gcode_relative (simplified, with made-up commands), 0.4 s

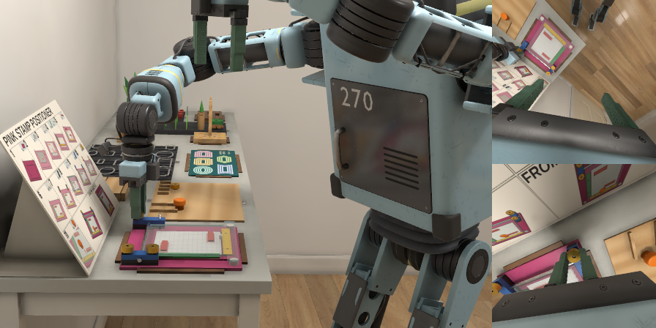R 443 -351 868, 0 0 -100, -67 -74 0, 22. L 430 -43 1228, 0 0 -100, 0 100 0, 110. Base. Camera 979 879 1325, -54 -81 -25, -84 55 4

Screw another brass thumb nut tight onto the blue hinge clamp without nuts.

T1 G91 G1 X-0.6 Y-0.2 Z-0.1 A-0.2 B-0.2 C-48.3 S16.5
